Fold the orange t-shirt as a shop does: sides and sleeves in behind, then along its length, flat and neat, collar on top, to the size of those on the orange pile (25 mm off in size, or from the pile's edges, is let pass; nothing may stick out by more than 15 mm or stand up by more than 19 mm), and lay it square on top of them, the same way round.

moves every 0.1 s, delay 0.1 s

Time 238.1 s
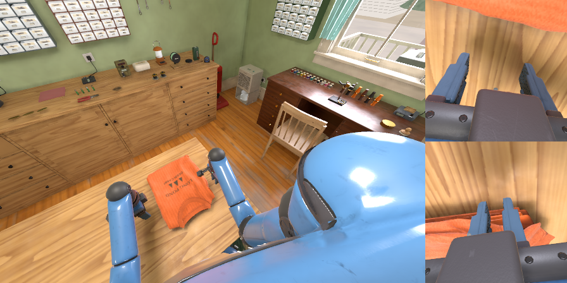C548 R504699352500600500559500419020e534657281 L418694311506600505558500419070e438656236 E471549

hold
hold
R497499500500500500503
R494495499500500500505
R492492498
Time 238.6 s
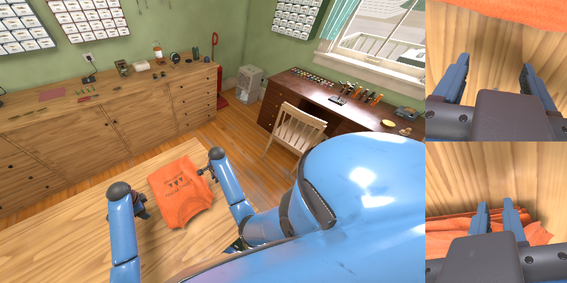C548 R503698353500600500559500419020e534657282 L418694311506600505558500419070e438656236 E471549

R490492497499500500508
R487494495
R484497494500500500500
R480501493
R477503491
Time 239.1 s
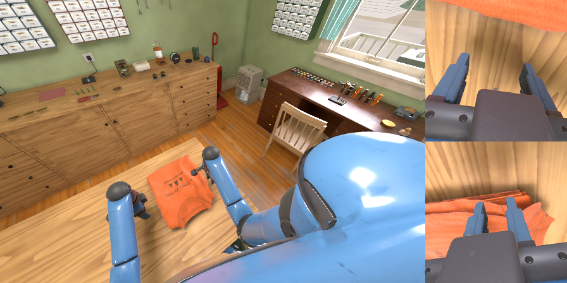C548 R496694349500600500559500419028e532656283 L418694311506600505558500419070e438656236 E471549

R479505492
R485507495500500500503
R492510498
R498513500
R500517501
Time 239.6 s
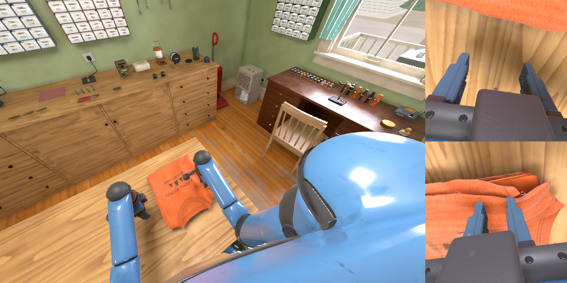C548 R488697346500600500559500419028e530656282 L418694311506600505558500419070e438656236 E471549

R500518501500500500503
R500516501500500500497
R499513501
R499505501
R500496501499500500496
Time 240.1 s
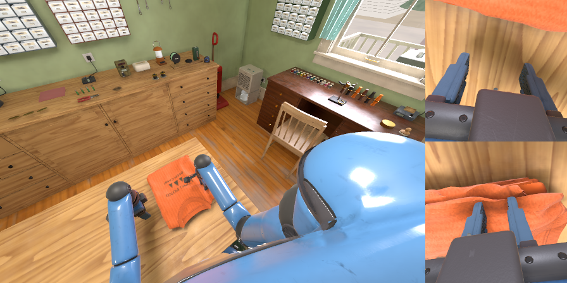C548 R488704346500600500559500419028e531657281 L418694311506600505558500419070e438656236 E471549

R500490501
R499487501500500500503
R497486501
R493487500
R486493499
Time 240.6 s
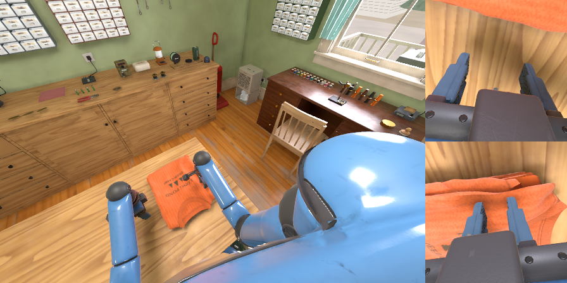C548 R487697346500600500558500419030e530656282 L418694311506600505558500419070e438656236 E471549

R482501498
R485509499
R491514501
R496517501
R499517501
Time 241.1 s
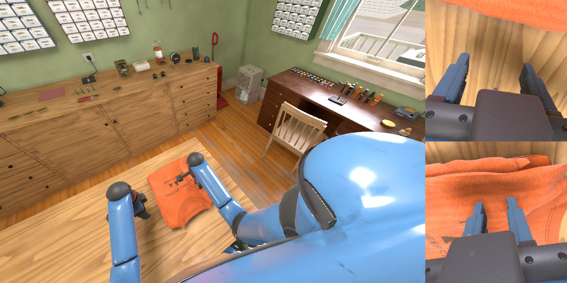C548 R481699345500600500559500419030e528656284 L418694311506600505558500419070e438656236 E471549

R500515501
R500512501
R500504501
R500496501
R500491501
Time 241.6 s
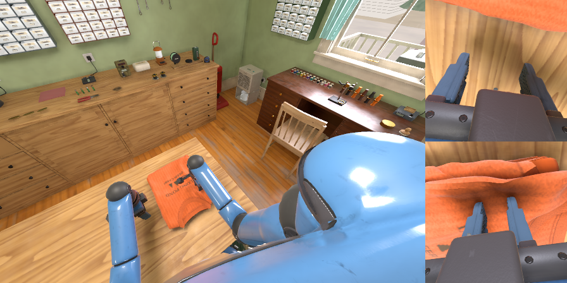C548 R481703345500600500559500419030e528656284 L418694311506600505558501419070e438656236 E471549

R499488502
R497486502
R493487501
R487493501
R482500502
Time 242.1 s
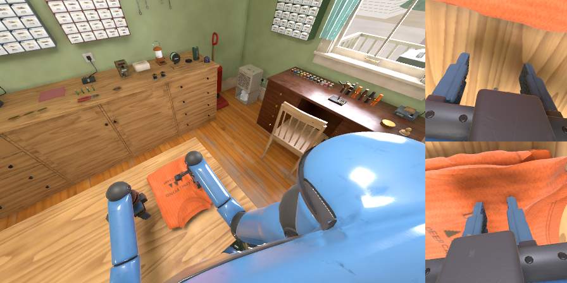C548 R478696345500600500558500419030e526655285 L418694311506600505558500419070e438656236 E471549

R485508502
R491515501
R496517501
R499516501
R500515501
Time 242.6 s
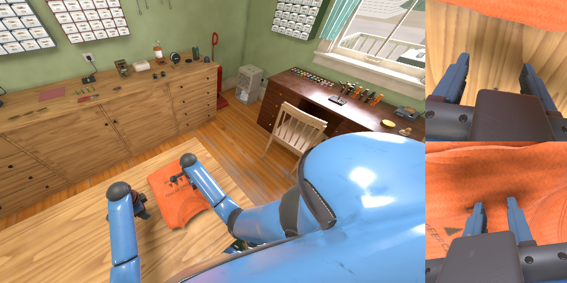C548 R473701345500600500559499419030e524655287 L418694311506600505558500419070e438656236 E471549

R500512501
R500501501
R500490502
R500483502
R500481501
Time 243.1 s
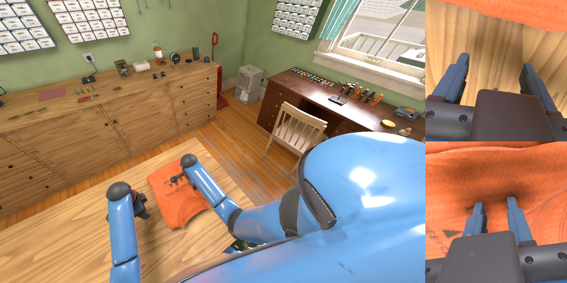C548 R473701345500600500559500419030e524655286 L418694311506600505558500419070e438656236 E471549

R504485502
R510491504
R521495507
R532496510
R535499511
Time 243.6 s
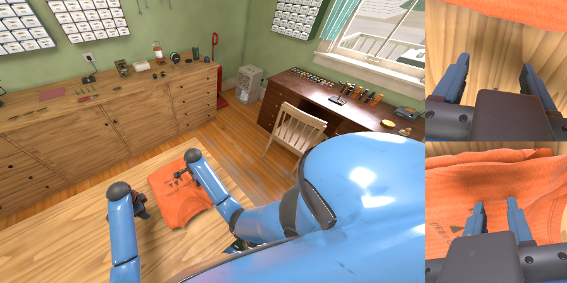C548 R480693347500600500559500419030e525655287 L418694311506600505558500419070e438656236 E471549

R533501511
R530502510
R527503510
R524503510
R521503509
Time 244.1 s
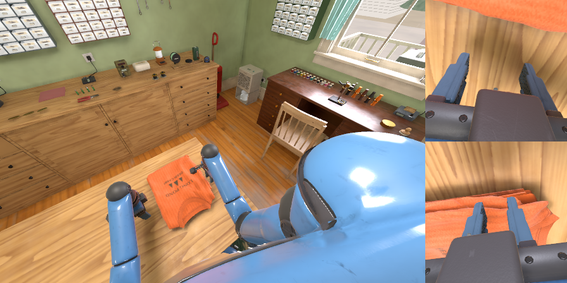C548 R497693352500600500559500419030e531656285 L418694311506600505558500419070e438656236 E471549

R517504507
R512504505
R506503503
hold
R500502501
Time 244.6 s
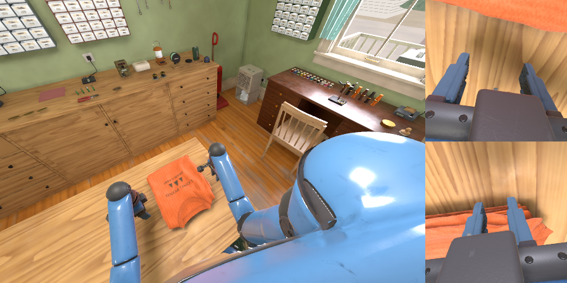C548 R504694355500600500559500419030e533656284 L418694311506600505558500419070e438656236 E471549

hold
R499502502
R497503506
R493504511500500500503
R490506514
R488507517500500500504
R486509519
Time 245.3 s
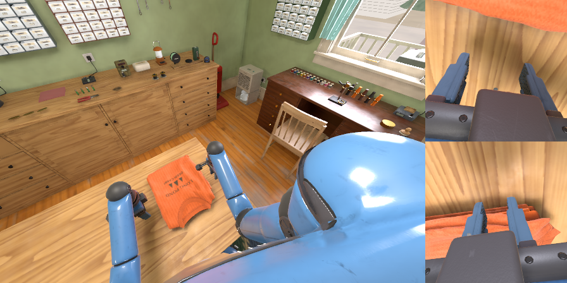C548 R502695358500600500559500419030e531655288 L418694311506600505558500419070e438656236 E471549

R484511520
R484513520
R484515520500500500504
R485517518
R485517516
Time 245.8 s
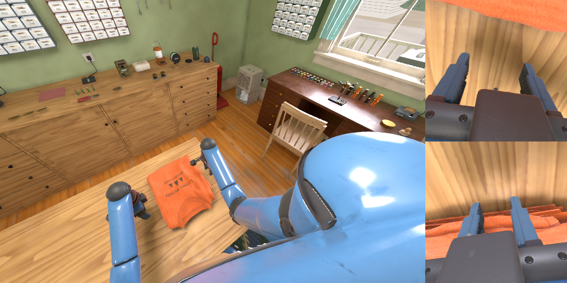C548 R494701368501600499559499419038e526652298 L418694311506600505558501419070e438656236 E471549

R487517514
R489517512
R491515510
R492511507500500501503
R493506503
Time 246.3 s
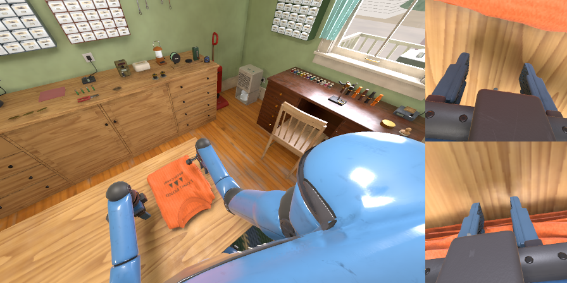C548 R487709375501600499559499419038e521648305 L418694311506600505558500419070e438656236 E471549

R494503499
R495501498
R496501498
R496500498
R496499498
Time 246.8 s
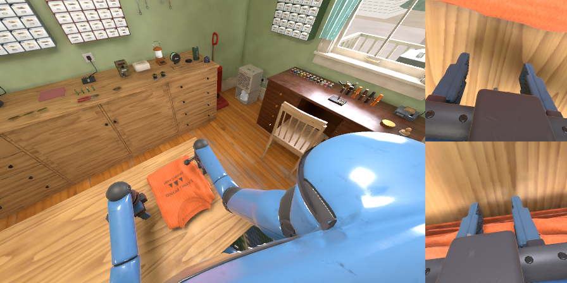C548 R484710375500600499558500419041e520648306 L418694311506600505558500419070e438656236 E471549

R496498499
R496497499500500500497
R496497499500500500496
R496497499500500500509
R496498499
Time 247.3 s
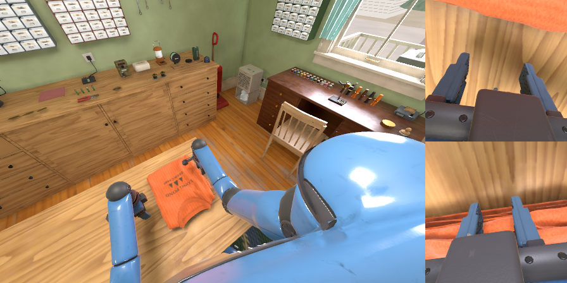C548 R482708373500600500558500419041e520648305 L418694311506600505558500419070e438656236 E471549

R496499499
R495500499
R495500498
R495501498
R494502498
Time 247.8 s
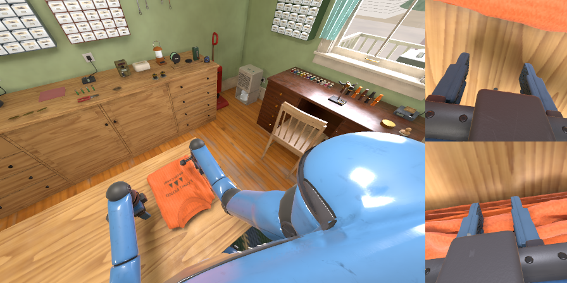C548 R480706372500600500559500419040e519648304 L418694311506600505558500419070e438656236 E471549

R494502498
R494502498
R495502497
R495502498
R498502500
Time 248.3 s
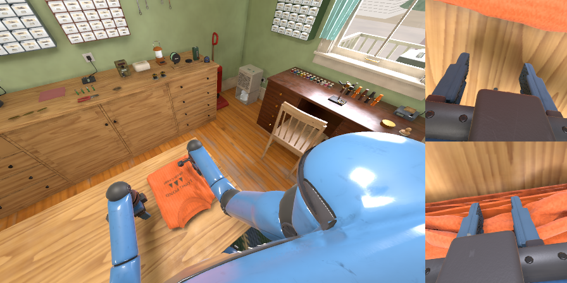C548 R477706370500600500559500419040e518648303 L418694311506600505558500419070e438656236 E471549

R501502503
R504502505
R506501506
R507501506
R509500507
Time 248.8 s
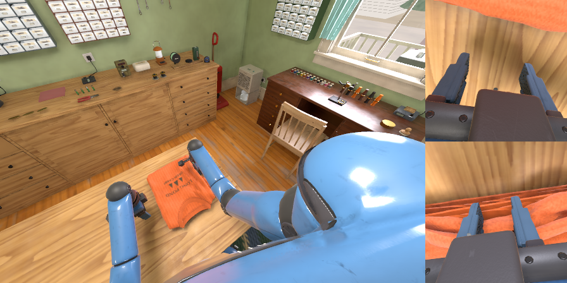C548 R478705371500600500558500419040e519648303 L418694311506600505558500419070e438656236 E471549

R512498508
R515496508
R518493505
R519491501
R518491496
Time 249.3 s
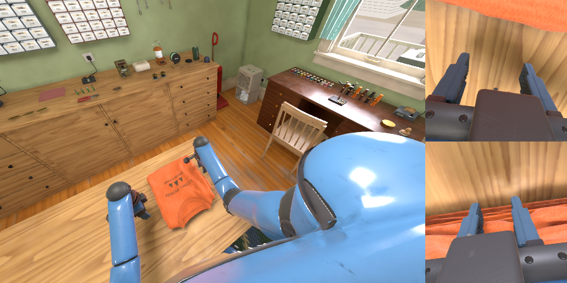C548 R486703373500600500558500419040e522649304 L418694311506600505558500419070e438656236 E471549

R516492490500500499497
R516492486
R517493483
R516495481499500500496
R514496482499500500497
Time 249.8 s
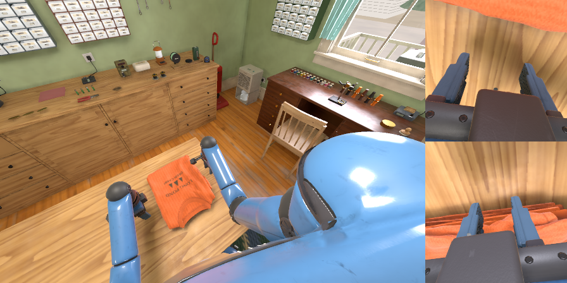C548 R496697367500600500559500419038e527653296 L418694311506600505558500419070e438656236 E471549

R512497485
R510498488
R505500493
hold
hold
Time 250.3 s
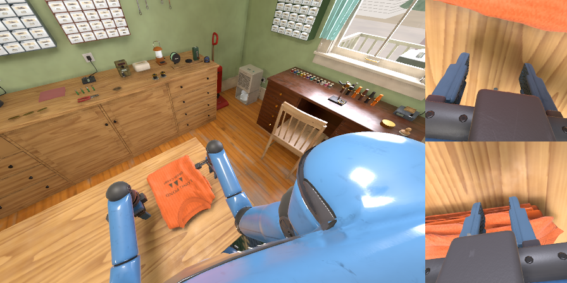C548 R502694359500600500559500419035e531655289 L418694311506600505558500419070e438656236 E471549

hold
R500501502
R499501501500500500508 L501502501
R492500496 L508501504
R485499491500500500516 L514501507
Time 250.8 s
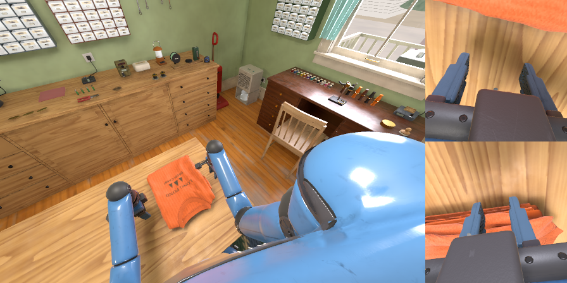C548 R501694359500600500559500419035e531655289 L418694311506600505558500419070e438656236 E471549

R483499490 L517501508
R484500490500500500508 L517501507500500500503
R485500490 L517501507
R485501491499500500506 L517502507
R485502491 L516502507
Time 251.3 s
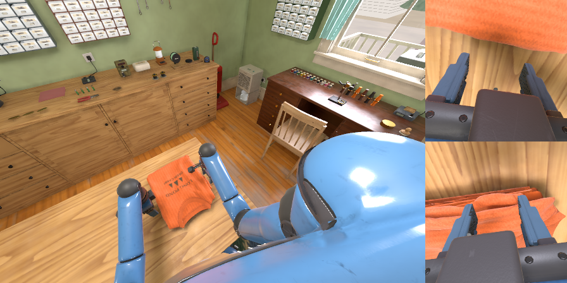C548 R493693353500600500559500419057e529655286 L427694314505600505558501419070e440656237 E471549

R486502491500500500506 L516502506
R486503492 L518503506
R486504492500500501505 L518504506
R487505492 L517505506
R489506493 L515506505500500500503
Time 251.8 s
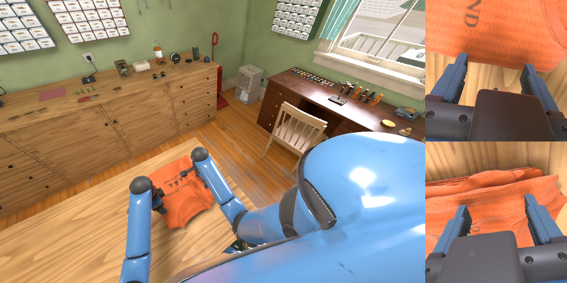C548 R485693348500600500558500419074e528656285 L437694317505600505558501419073e442655238 E471549

R492507496 L511506504
R495507499 L507507504
R498508500 L504508503
R499510500 L502509502
R500511501 L501510502
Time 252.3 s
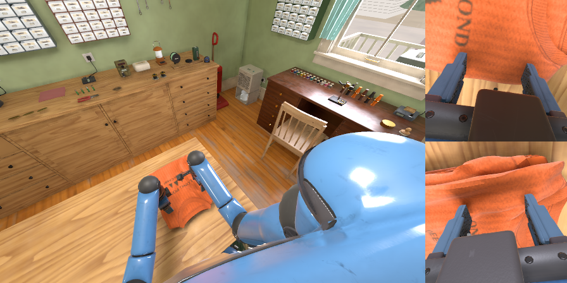C548 R481696345500600500559500419074e528656284 L442697319505600505559501419076e443655239 E471549

R500511502 L500511502
R500511501 L500511502
R499510501 L501509502
R499508501 L501507502500500500497
R500505502 L501506502
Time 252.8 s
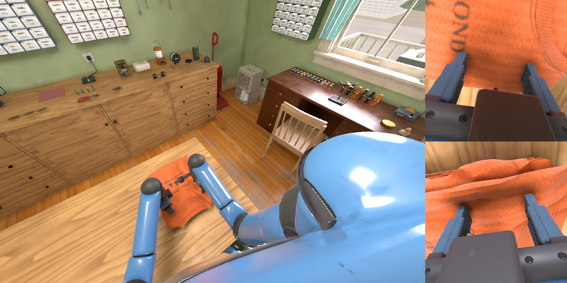C548 R481701345500600500559500419074e528656283 L443702319505600505558501419076e443655239 E471549

R500504502 L501504502
R501503502 L501503502500500500496
L502502503
R502502503 L502502503499500500503
R503502504 L502502503
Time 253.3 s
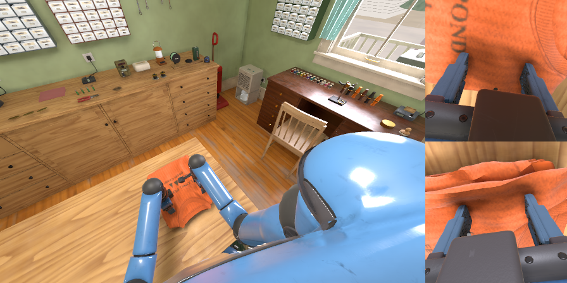C548 R482702345500600500559500419074e528656283 L444703320505600505558501419072e444655239 E471549

R503503504 L502502503
R504503504 L503503503
R504502504 L503503503
R504502504 L503502503
R504502504 L503502503
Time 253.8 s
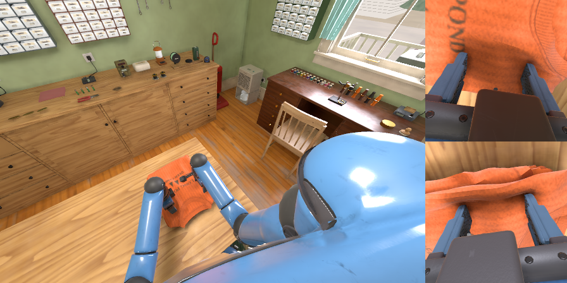C548 R484703347499600500559500419074e529656283 L445703321505600504559500419075e444655240 E471549

R503502503 L502502503
hold
hold
hold
R500497502 L499497501
